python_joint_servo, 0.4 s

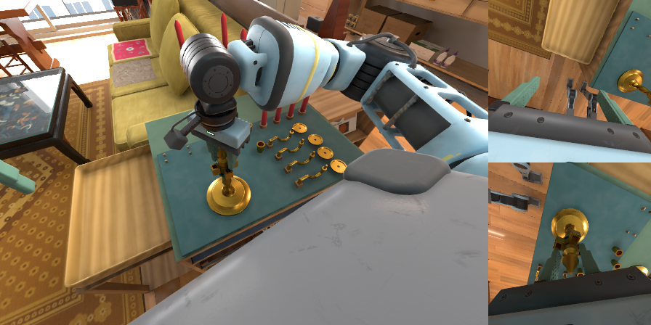R joints 118 37 -80 118 91 -99 -36, 435 -132 200, 1 0 -100, 89 46 0, 36. L joints 130 47 -76 109 -78 107 -116, 473 225 305, 0 0 -100, 0 -100 0, 110. Torso joints 343. Base. Head -32 54. Camera 197 -39 533, 50 -31 -81, -53 -85 0
right.servo_j([2.058, 0.640, -1.388, 2.065, 1.588, -1.725, -0.622])
right.gripper.move(0.036)
left.servo_j([2.265, 0.818, -1.322, 1.894, -1.355, 1.870, -2.021])
left.gripper.move(0.110)
torso.move(0.343)
base.move(0.000, 0.000, 0.000)
head.move(-0.560, 0.941)

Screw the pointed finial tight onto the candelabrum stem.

right.servo_j([2.049, 0.638, -1.380, 2.065, 1.583, -1.732, -1.521])
